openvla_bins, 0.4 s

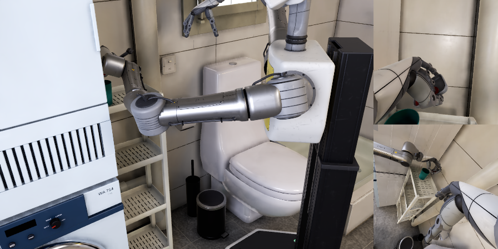R 61 -375 1388, 3 90 44, -98 -5 17, 104, tips 9 -10 133, 25 112 135, 7 113 135, -11 113 131. L -317 -274 1443, 12 12 99, 74 65 -17, 31, tips 14 -21 133, 27 -93 137, 5 -45 121, -13 -92 134. Camera 1534, -3 -90 -44

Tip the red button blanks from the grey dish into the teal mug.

128 128 128 128 128 128 255 128 128 128 128 128 128 128 128 128 128 128 128 120 126 116 168 138 94 41 128 128 128 128 128 128 128 128 128 128 128 128
